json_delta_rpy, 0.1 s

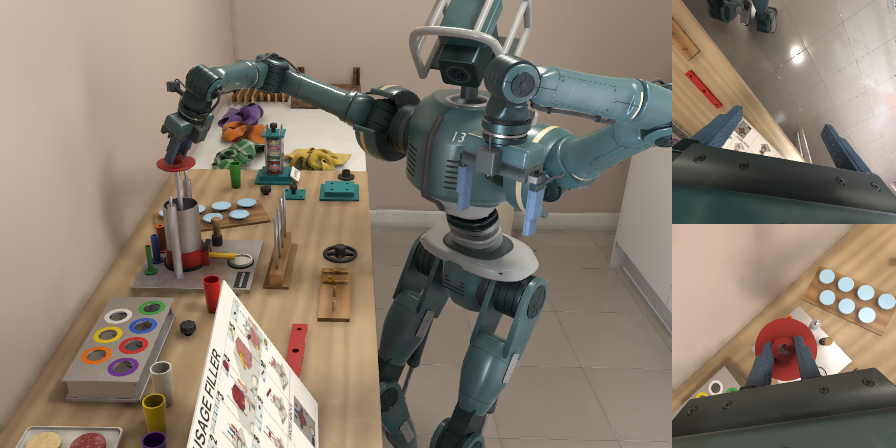R 495 -458 291, 13 -48 -87, -96 -27 0, 29. L 400 337 389, 0 0 -100, 0 100 0, 110. Base. Camera 1224 864 826, -61 -66 -43, -73 68 1

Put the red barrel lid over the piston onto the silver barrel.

{"right": {"position": {"x": -0.4, "y": -0.3, "z": -2.4}, "grip": 0.00}}
